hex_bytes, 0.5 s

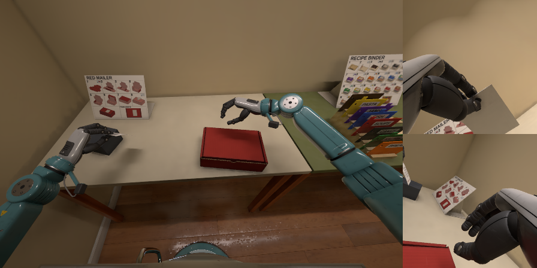R 104 387 435, -57 82 5, -66 -50 56, 22, tips 15 28 124, 21 65 125, 4 65 125. L -331 374 335, 33 52 79, -11 85 -51, 0, tips 15 -43 123, 21 -52 125, 1 -52 125. Base. Head 0 48. Camera 566, 0 74 67, 100 0 0

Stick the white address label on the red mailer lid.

800800800800800800C5B800800800800800800800800800DC37309577447847A9FEA800800800800800800800800800800800800800800
